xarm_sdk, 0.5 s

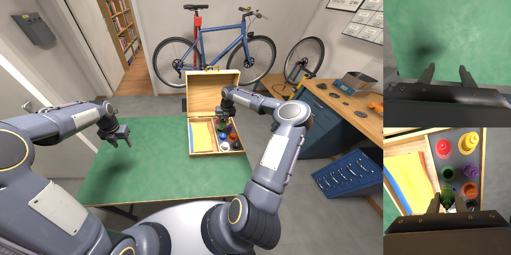R 569 -327 1005, 0 0 -100, -23 -97 0, 31. L 467 239 1073, 0 1 -100, -15 -99 -1, 58. Base. Head -12 48. Camera 51 -17 1596, 65 -14 -74, -21 -98 0
right.set_servo_cartesian([569.2, -327.0, 1005.3, -180.0, 0.2, -13.4])
right.set_gripper_position(236)
left.set_servo_cartesian([467.5, 239.2, 1073.1, -179.6, 0.0, -8.4])
left.set_gripper_position(446)
base.move(0.0, 0.0, 0.0)
head.move(-11.9, 48.0)

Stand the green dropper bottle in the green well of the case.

right.set_servo_cartesian([598.4, -341.3, 968.0, -180.1, -0.1, -13.4])
right.set_gripper_position(219)
left.set_servo_cartesian([467.5, 239.4, 1072.9, -179.7, 0.0, -8.4])
base.move(0.0, 0.1, 0.0)
